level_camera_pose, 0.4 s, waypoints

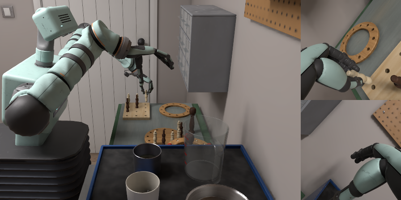R 16 265 836, 43 90 8, 89 -43 17, 81, tips 13 -10 103, 18 89 104, 3 90 105. L -25 603 1536, 0 100 0, -99 0 14, 10, tips 13 -27 105, 20 -49 105, 5 -50 105. Base. Camera 710, 0 39 92, 100 0 0
R504566459543590508589457517081t500500500i500500500m500500500 L494651634500600500401500514010t500500500i500500500m500500500 B500500500

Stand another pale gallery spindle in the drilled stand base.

L503647614500600500401500514000t500490497i500505498m500504498
